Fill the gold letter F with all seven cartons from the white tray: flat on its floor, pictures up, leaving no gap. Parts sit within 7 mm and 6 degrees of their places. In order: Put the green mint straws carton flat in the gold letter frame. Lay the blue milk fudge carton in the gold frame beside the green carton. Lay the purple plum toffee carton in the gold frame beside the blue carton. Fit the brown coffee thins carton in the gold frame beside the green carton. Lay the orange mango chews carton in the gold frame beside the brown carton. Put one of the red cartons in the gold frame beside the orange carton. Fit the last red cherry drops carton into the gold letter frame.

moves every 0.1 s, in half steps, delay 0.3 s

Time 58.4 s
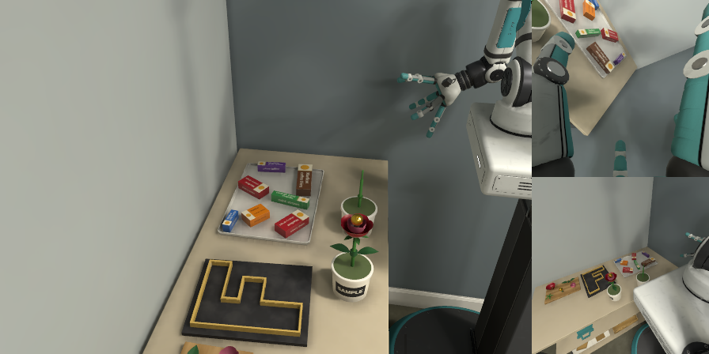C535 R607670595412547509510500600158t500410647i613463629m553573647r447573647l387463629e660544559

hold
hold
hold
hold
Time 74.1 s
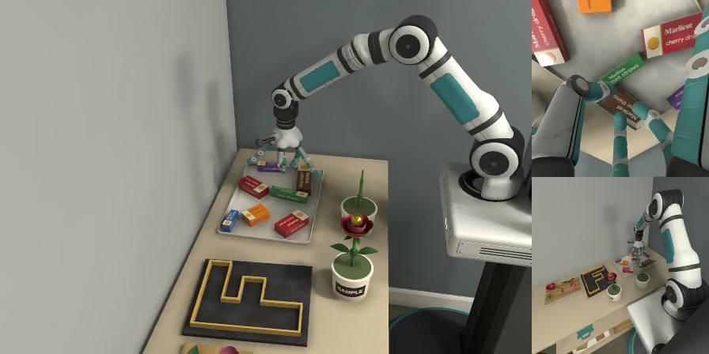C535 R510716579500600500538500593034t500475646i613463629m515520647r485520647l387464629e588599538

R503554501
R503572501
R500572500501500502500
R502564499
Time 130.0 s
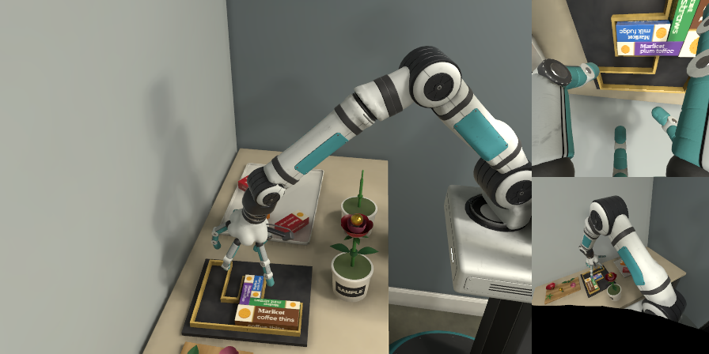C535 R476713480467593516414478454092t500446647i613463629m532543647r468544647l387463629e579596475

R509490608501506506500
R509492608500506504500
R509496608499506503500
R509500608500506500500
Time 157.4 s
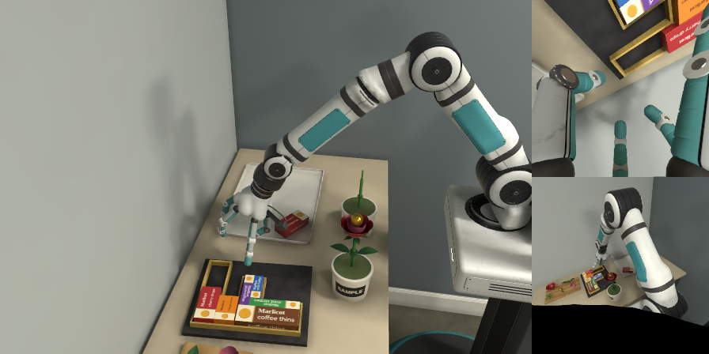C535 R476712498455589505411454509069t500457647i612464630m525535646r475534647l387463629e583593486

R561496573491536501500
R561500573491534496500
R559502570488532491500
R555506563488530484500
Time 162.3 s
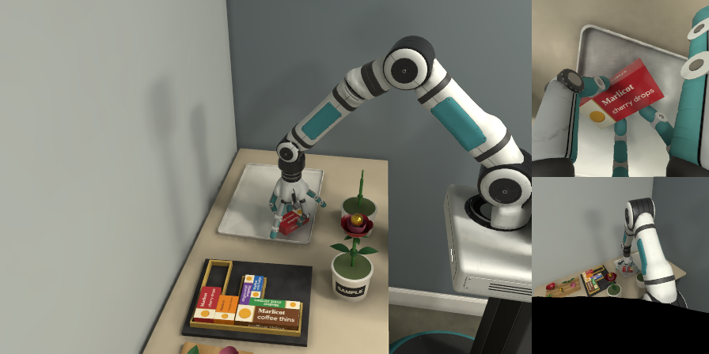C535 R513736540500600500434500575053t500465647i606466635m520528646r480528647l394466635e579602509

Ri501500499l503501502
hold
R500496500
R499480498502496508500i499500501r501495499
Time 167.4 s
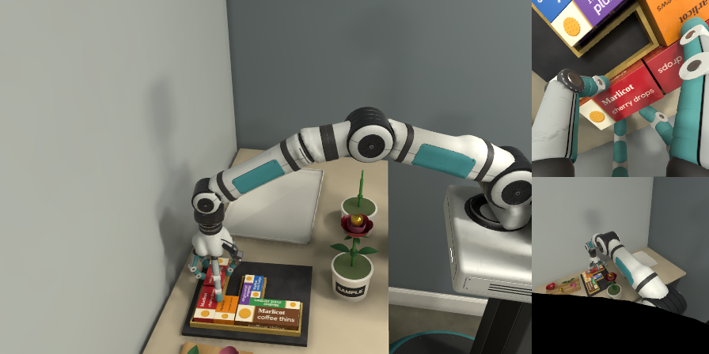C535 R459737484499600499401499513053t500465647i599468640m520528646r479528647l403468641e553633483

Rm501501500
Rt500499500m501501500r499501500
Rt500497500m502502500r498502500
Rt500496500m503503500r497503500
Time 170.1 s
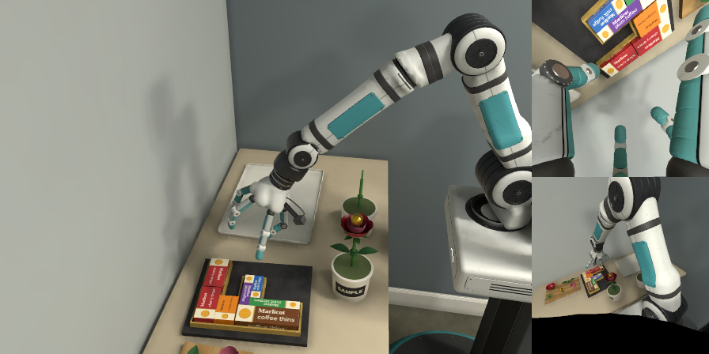C535 R485696483450586501414450512089t500447647i609465633m531543647r469542647l387463629e600582482

hold
hold
hold
hold
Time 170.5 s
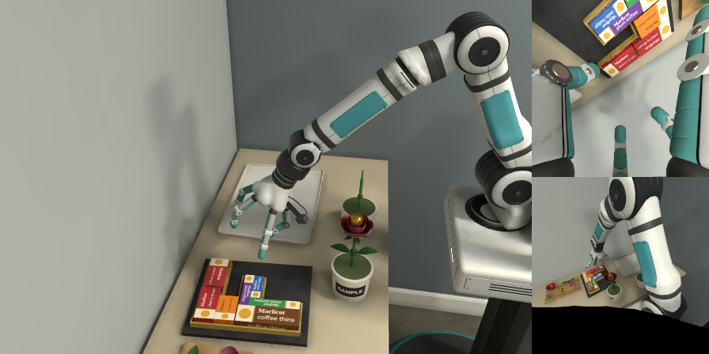C535 R486695483450587501414450512089t500447647i609465633m531543647r469542647l387464629e601582482

hold
hold
hold
hold
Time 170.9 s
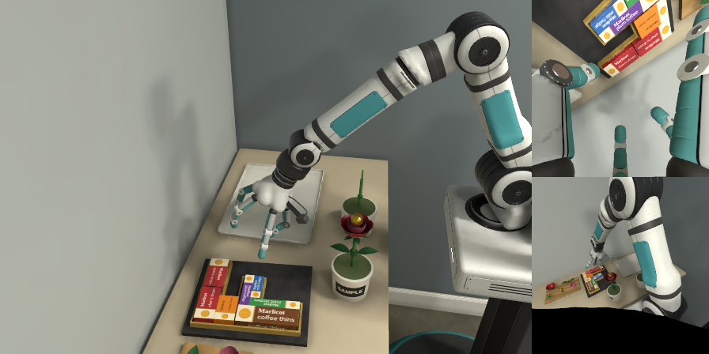C535 R486695483450587501414450512089t500447647i609465633m531543647r469542647l387464629e601582482

hold
hold
hold
hold
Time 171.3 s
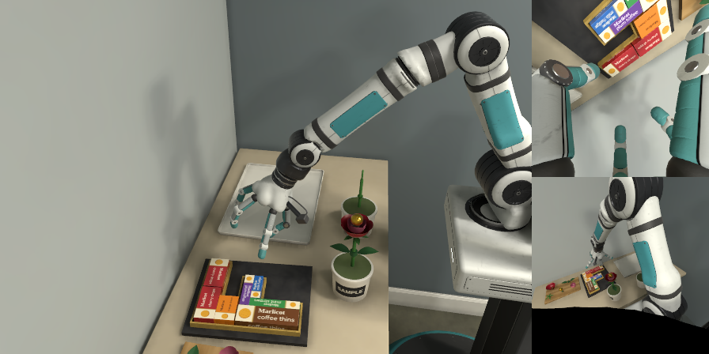C535 R486695483450587501414450512089t500447647i609465633m531543647r469542647l387464629e601582482

done
